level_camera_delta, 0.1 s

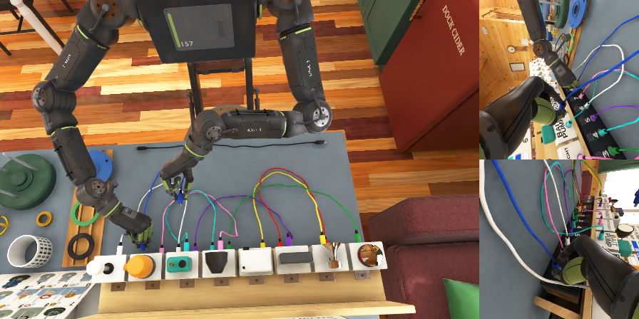R -343 944 100, 2 69 -72, 100 3 5, 2, tips 14 35 125, 16 59 126, 6 45 63, -10 43 57, -22 42 51. L -199 793 212, 3 69 -72, 100 -1 4, 2, tips 14 -35 124, 16 -60 126, 7 -44 65, -10 -42 58, -21 -41 53. Base. Camera 988, -4 93 37, 100 4 0

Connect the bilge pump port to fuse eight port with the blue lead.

R500501497500500500498t502508498i501492498m500500502r499499502l500499501 L500500500500500500498t501494499i501505498m500499500r500500499l500500500 B500500500
